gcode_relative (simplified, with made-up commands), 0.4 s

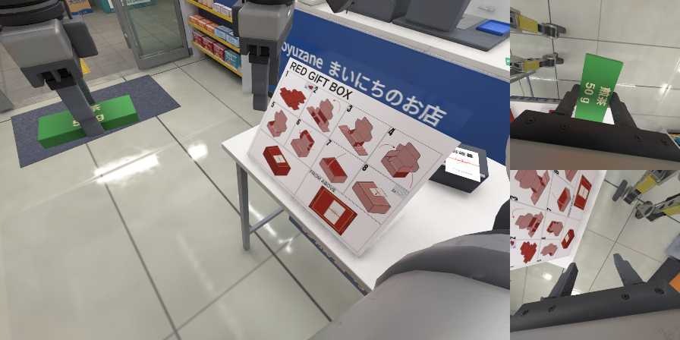R 406 -232 1142, 0 0 -100, -70 71 0, 66. L 472 16 1141, 0 0 -100, 100 -1 0, 54. Base. Head -30 48. Camera 108 -40 1345, 58 -33 -74, -50 -87 0

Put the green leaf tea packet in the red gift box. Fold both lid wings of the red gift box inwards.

T2 G91 G1 X0.0 Y0.0 Z0.0 A0.0 B0.0 C0.0 S51.4
M100 (base) -118.3 5.7 -5.4
